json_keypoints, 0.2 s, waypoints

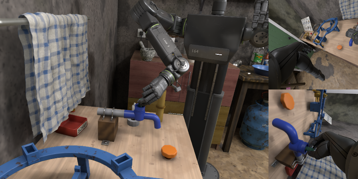R 575 -137 1011, 33 -73 -60, 91 41 0, 8, tips 13 28 104, 20 49 105, 5 49 105, -9 34 54, -18 33 49. L 411 168 1307, 0 0 -100, -100 0 0, 81, tips 13 10 103, 18 -89 104, 3 -89 105, -11 -90 102, -24 -88 86. Base. Camera 1178 146 1315, -82 -43 -36, -49 87 6
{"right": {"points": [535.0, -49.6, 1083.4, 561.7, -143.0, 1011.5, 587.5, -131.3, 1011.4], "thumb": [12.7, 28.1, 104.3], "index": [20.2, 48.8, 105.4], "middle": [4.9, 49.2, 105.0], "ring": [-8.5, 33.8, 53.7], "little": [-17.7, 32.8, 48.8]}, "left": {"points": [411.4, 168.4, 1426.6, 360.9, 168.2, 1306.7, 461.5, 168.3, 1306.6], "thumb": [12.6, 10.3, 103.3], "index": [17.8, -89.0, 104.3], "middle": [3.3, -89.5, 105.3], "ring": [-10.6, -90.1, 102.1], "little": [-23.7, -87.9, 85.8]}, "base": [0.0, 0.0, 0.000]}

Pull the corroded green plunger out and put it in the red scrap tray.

{"right": {"points": [535.6, -50.4, 1095.1, 565.6, -141.1, 1021.7, 583.8, -132.8, 1021.7], "thumb": [13.7, 46.5, 97.3], "index": [18.5, 38.0, 101.7], "middle": [4.7, 42.2, 100.9], "ring": [-8.5, 33.8, 51.2], "little": [-17.3, 32.8, 45.4]}, "left": {"points": [410.2, 169.1, 1427.1, 359.9, 169.0, 1307.1, 460.5, 169.1, 1307.1]}, "base": [0.2, -0.1, 0.000]}
